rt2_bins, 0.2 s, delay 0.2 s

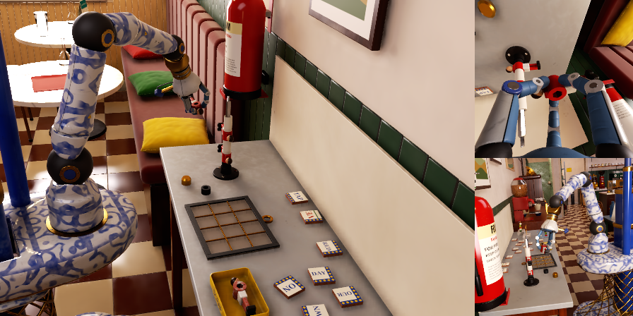R 514 220 223, 40 21 -89, 56 71 42, 24, tips 0 -17 145, 17 7 145, -22 13 147. Base. Camera -140 -1165 841, 45 76 -46, 87 -49 4

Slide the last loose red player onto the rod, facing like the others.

0 144 106 147 130 143 122 238 128 128 128 128 128 128 128 128 128 128 128 128
